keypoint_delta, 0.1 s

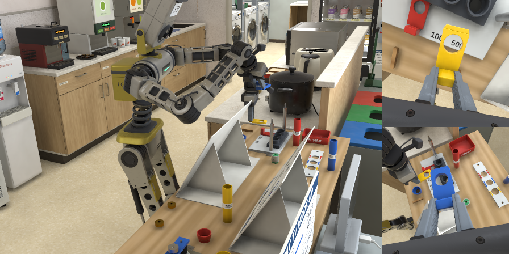R 252 458 1573, 40 76 51, 79 0 -61, 23. L 255 678 1792, 0 100 0, -31 0 -95, 23. Base. Camera 804, -1 37 93, 100 4 0

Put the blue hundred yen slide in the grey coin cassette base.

R500500500517500486482500514 L500542487506500520496500475 B500500500
